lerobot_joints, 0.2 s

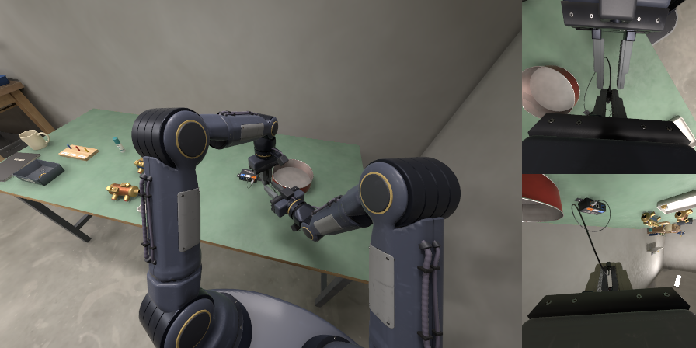R joints -38 53 -16 117 -29 -60 6, 495 131 996, 59 79 -17, -80 60 0, 24. L joints -16 36 -10 82 -9 69 63, 512 152 1003, -8 -8 -99, -78 63 1, 9. Torso joints 529. Camera 50 25 1544, 66 21 -72, 31 -95 0
{"right_j1.pos": -37.6, "right_j2.pos": 53.0, "right_j3.pos": -16.5, "right_j4.pos": 116.7, "right_j5.pos": -29.2, "right_j6.pos": -59.6, "right_j7.pos": 5.5, "right_grip.pos": 21, "left_j1.pos": -16.1, "left_j2.pos": 36.2, "left_j3.pos": -9.9, "left_j4.pos": 82.3, "left_j5.pos": -9.4, "left_j6.pos": 68.6, "left_j7.pos": 63.4, "left_grip.pos": 8, "t1.pos": 529.2}

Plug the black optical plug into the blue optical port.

{"right_j1.pos": -36.9, "right_j2.pos": 51.1, "right_j3.pos": -16.9, "right_j4.pos": 119.9, "right_j5.pos": -30.1, "right_j6.pos": -61.1, "right_j7.pos": 4.9, "right_grip.pos": 21, "left_j1.pos": -14.2, "left_j2.pos": 37.0, "left_j3.pos": -10.0, "left_j4.pos": 80.8, "left_j5.pos": -9.4, "left_j6.pos": 68.8, "left_j7.pos": 60.9, "left_grip.pos": 0, "t1.pos": 529.2}
